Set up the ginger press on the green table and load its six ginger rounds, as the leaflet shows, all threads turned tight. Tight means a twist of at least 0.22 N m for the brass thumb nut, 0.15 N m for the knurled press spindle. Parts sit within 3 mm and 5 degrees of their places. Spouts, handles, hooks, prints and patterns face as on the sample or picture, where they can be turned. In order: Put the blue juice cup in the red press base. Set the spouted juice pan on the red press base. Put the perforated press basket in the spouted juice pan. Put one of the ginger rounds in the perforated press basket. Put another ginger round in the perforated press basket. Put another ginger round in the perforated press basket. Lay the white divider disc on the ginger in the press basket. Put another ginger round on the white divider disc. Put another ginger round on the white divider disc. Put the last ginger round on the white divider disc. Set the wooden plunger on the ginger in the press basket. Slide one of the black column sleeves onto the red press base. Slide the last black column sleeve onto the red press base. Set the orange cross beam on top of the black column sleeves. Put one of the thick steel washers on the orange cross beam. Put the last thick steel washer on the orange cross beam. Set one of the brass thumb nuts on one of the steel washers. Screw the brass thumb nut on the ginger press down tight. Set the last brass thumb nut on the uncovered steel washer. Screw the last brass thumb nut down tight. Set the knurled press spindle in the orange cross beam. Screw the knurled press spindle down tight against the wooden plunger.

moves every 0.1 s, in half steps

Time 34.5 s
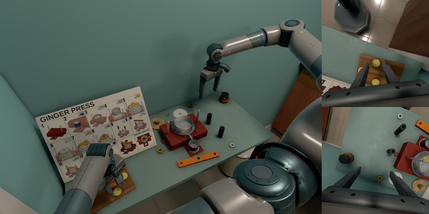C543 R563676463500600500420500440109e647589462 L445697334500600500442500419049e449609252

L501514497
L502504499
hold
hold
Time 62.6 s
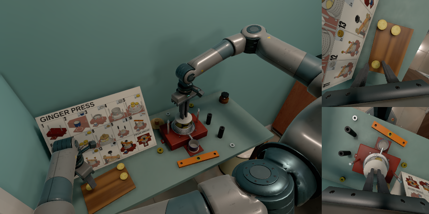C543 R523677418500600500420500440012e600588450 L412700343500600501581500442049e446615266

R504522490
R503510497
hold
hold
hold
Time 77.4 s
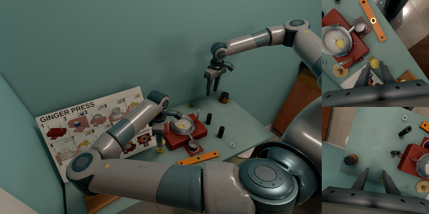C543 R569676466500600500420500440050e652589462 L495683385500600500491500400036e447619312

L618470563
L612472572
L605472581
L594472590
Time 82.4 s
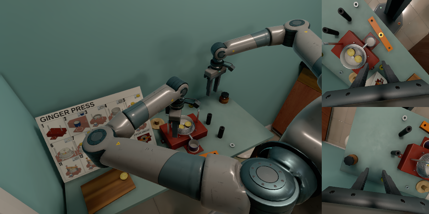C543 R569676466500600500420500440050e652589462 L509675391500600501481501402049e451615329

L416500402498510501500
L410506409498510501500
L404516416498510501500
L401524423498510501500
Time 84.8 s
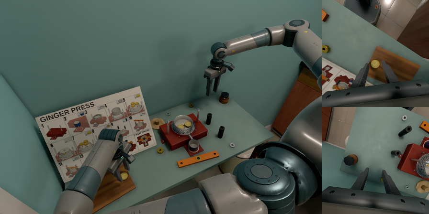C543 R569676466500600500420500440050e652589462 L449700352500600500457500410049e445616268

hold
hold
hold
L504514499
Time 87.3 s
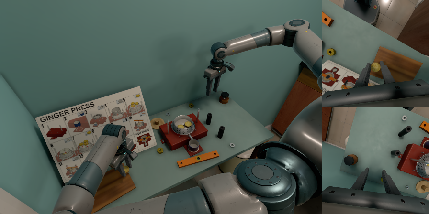C543 R569676466500600500420500440050e652589462 L454695356500600501451500413036e445614272

L579428574498520501500
L584436581498520501500
L585438583500520500500
L586440582500520500500
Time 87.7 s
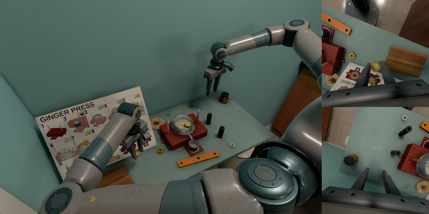C543 R569677466500600500420500440050e652589462 L468683371499600500440500420036e443614289

L588440581499522498500e503482617
L588442581500522500500e509478621
L587442584500520500500e515478619
L589448583500520500500
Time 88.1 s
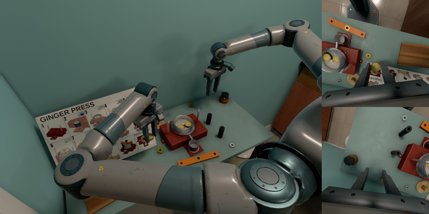C543 R569676466500600500420500440050e652589462 L483672385499600500430499428036e445610310

L590452585502520499500
L590458587502520499500
L591464589502520499500
L593478588500520500500
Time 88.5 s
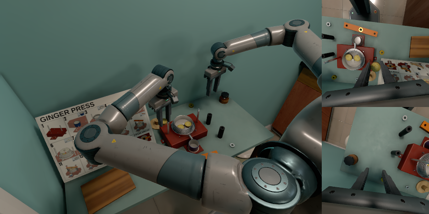C543 R569677466500600500420500440050e652589462 L500665401500600500422500438036e452607332

L593494588500520500500
L589518583502520499500
L580540576502520499500
L559558556502522499500
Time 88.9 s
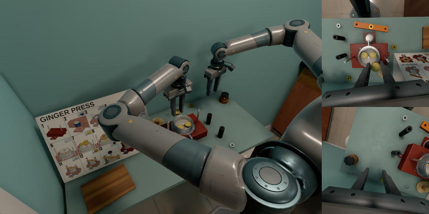C543 R569677466500600500420500440050e652589462 L516667417500600499414500448036e463609351

L541566538502520499500
L520562518502516499500
L511552506502510499500
L502532499
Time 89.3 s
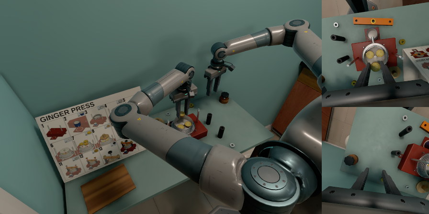C543 R569677466500600500420500440050e652589462 L521678422500600499409500458036e468615356

L501516497
hold
L501500497
hold
hold
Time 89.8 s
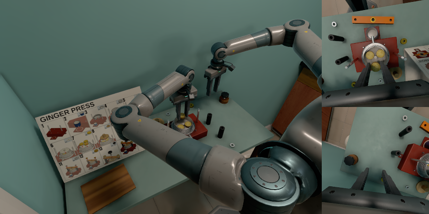C543 R569677466500600500420500440050e652589462 L522680422500600500409500458036e468616356

hold
L499498496
L498500494
hold
L498500494
hold
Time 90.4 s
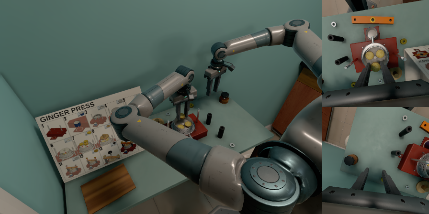C543 R569677466500600500420500440050e652589462 L521681422500600500409500458036e468617356

hold
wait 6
L500504496
L499512496
L499528496
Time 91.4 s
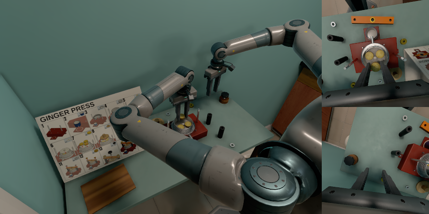C543 R569677466500600500420500440050e652589462 L521682422500600500409500458036e467617356

L499538498
L499540498
L499534498
L499522498
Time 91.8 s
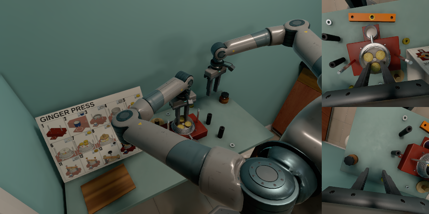C543 R569677466500600500420500440050e652589462 L521688422500600500409500458036e468621355

L500512496
hold
L501500497500500500510
L499498498500500500504
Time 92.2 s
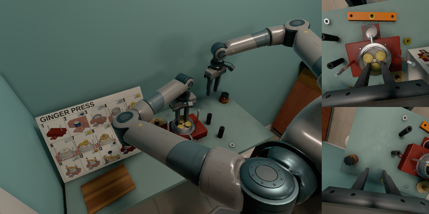C543 R569677466500600500420500440050e652589462 L521690422500600500409500458038e468622355

hold
hold
L501492497
L501470497
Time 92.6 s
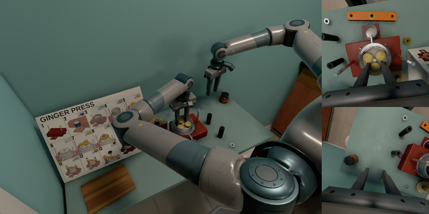C543 R569677466500600500420500440050e652589462 L521690422500600500409500458040e468622355

L501446497
L497434497501488502500
L493438499500476500500
L486450503500464500500
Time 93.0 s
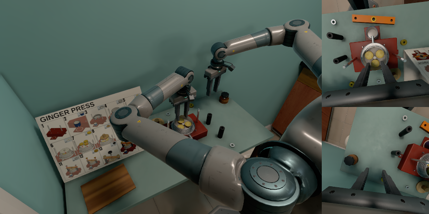C543 R569677466500600500420500440050e652589462 L520680422500600500412500452040e467616356

L477464507500458500500
L468480513500456500500
L461496516500456500505
L460508514500456500500
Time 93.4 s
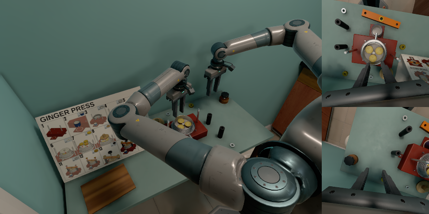C543 R569677466500600500420500440050e652589462 L515676424500600500428500431044e466614355

L460514514500454500500
L460516514500454500500
L461516516503456501500
L461516516503456501500
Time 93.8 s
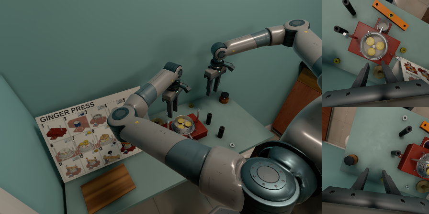C543 R569677466500600500420500440050e652589462 L508679428500600500450500413045e466616354

L463516515503456501500
L460516514500454500500
L460516514500456500500
L461516516500456500500
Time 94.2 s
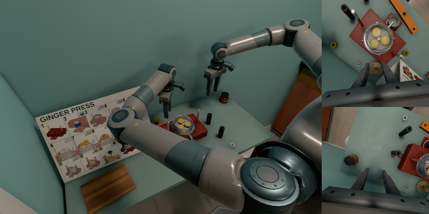C543 R569677466500600500420500440050e652589462 L501682431500600500477500403045e466618353

L463516515500456500500
L463516515501454502500
L462518513501456502500
L462518513503456501500
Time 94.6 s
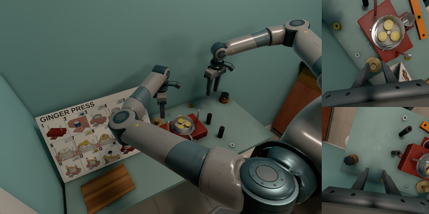C543 R569677466500600500420500440050e652589462 L494686434500600499505499400045e466619354

L463520515502456499500
L467524513502454499500
L472530511500456500500
L479534506501466502500
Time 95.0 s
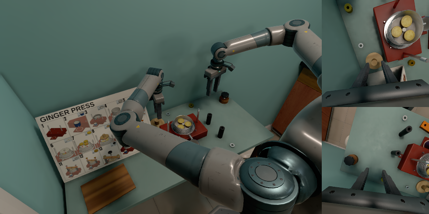C543 R569677466500600500420500440050e652589462 L488690437500600500532500405045e467622354

L486534503501478502500
L494526500
L497514499
L499504498
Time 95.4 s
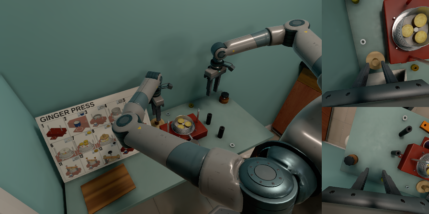C543 R569677466500600500420500440050e652589462 L486696438500600500542500409045e468625354

hold
hold
hold
L500520496
L500542494
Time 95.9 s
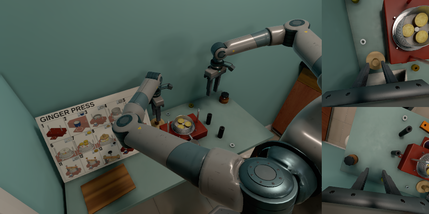C543 R569676466500600500420500440050e652589462 L486696438500600500541500409045e468625354

L500554496
L500548496
L501530497
L501514497
